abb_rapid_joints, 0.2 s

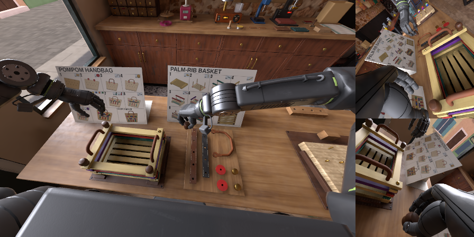R joints 106 37 -110 130 69 -44 43, 391 1 181, 0 -1 -100, 49 87 -1, 19, tips 14 23 104, 17 54 105, 3 56 106, -11 50 103, -23 51 92. L joints 117 95 -111 113 119 -73 -54, 384 363 212, 0 0 -100, -36 93 0, 38, tips 12 -14 105, 18 -65 105, 4 -65 105, -11 -65 102, -24 -66 92. Torso joints 711. Base. Camera 127 9 573, 59 6 -80, 10 -99 0
T_ROB_R: MoveAbsJ [106.2,36.6,-109.5,129.7,68.9,-44.3,42.8], vmax, fine, tool0;
T_ROB_R: g_MoveTo 19.5;
T_ROB_R: Set_thumb [13.5,23.2,104.4];
T_ROB_R: Set_index [17.4,54.2,104.9];
T_ROB_R: Set_middle [3.0,56.4,105.7];
T_ROB_R: Set_ring [-10.7,49.7,102.6];
T_ROB_R: Set_little [-23.2,51.5,91.7];
T_ROB_L: MoveAbsJ [116.7,95.3,-111.3,112.8,119.1,-72.7,-54.2], vmax, fine, tool0;
T_ROB_L: g_MoveTo 38.1;
T_ROB_L: Set_thumb [12.3,-13.9,104.8];
T_ROB_L: Set_index [17.6,-64.7,105.4];
T_ROB_L: Set_middle [3.6,-64.6,105.1];
T_ROB_L: Set_ring [-10.9,-65.1,102.1];
T_ROB_L: Set_little [-23.6,-66.4,91.7];
Set_torso [711.1];
Set_base [0.0,0.0,0.0];

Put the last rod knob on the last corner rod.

T_ROB_R: MoveAbsJ [105.8,21.0,-105.2,120.3,72.7,-44.3,43.5], vmax, fine, tool0;
T_ROB_R: g_MoveTo 4.4;
T_ROB_R: Set_thumb [13.1,34.2,101.4];
T_ROB_R: Set_index [17.0,49.8,103.8];
T_ROB_R: Set_middle [4.0,50.7,104.3];
T_ROB_R: Set_little [-23.1,51.9,91.7];
T_ROB_L: MoveAbsJ [116.7,95.4,-111.3,112.8,119.2,-72.7,-54.2], vmax, fine, tool0;
T_ROB_L: g_MoveTo 38.3;
T_ROB_L: Set_thumb [12.4,-13.8,104.8];
T_ROB_L: Set_ring [-10.9,-65.2,102.0];
T_ROB_L: Set_little [-23.6,-66.6,91.7];
Set_base [-0.1,0.2,0.0];
